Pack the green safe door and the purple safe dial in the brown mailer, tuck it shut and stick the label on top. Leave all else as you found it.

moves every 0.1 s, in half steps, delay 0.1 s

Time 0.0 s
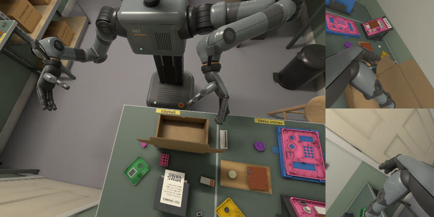C568 R379624315562518423422525443096t517487622i529606624m506607625r482607621e375683417 L521629295442533425419470550096t517513622i529394624m506393625r482393621e602614388

hold
R500496500 L500496500
R500484500e500484500 L500484500e500484500
R500468500e501466502 L500466500e500466500
R501454502e498456499 L500454500e500458500
R501450502e492454494 L501450502e500460500
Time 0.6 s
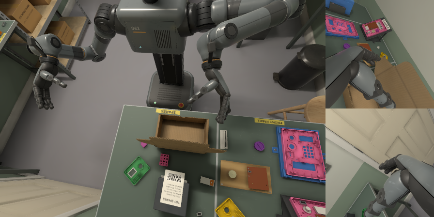C568 R379617315562518423422525443096t517487622i529606624m506607625r482607621e375676417 L521622295442533425419470550096t517513622i529394624m506393625r482393621e602608388

R500454500e495458495 L500454500e500462500
R499462498e500462500 L500462500e500462500
R500462500e502462501 L500462500e500460500
R500462500e502460501 L500462500e500460500
R500458500e500460500 L500460500e500460500
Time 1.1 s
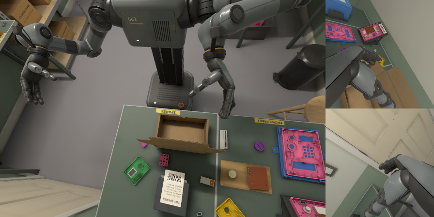C568 R379605315562518423422525443096t517487622i529606624m506607625r482607621e374665416 L521610295442533425419470549096t517513622i529394624m506393625r482393621e602597387

R500460500e500460500 L500460500e500460500
R500470500e508466506 L500468500e501460502
R500484500e510478508 L500484500e501472502
hold
R500500500
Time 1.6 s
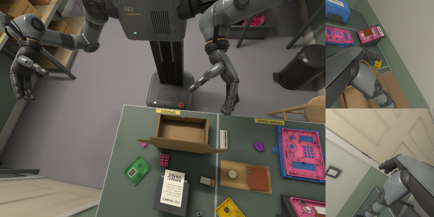C568 R379599315562518423422525443096t517487622i529606624m506607625r482607621e376657417 L521604295442533425419470550096t517513622i529394624m506393625r482393621e602589388

hold
hold
hold
B499500506
B495500519
R502500499 L502500501 B491500537
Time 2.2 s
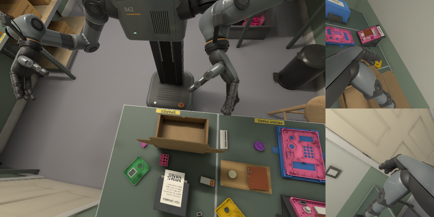C568 R380599314563518424422525442096t517487622i529606623m506607625r482607621e376658416 L522604295443533425418470549096t517513622i529394624m506393625r482393621e603589391

B487499552
R505496503 L505498505e497494503 B485499562
Le500492506 B483499566
R500500500 B483499567
B484499563
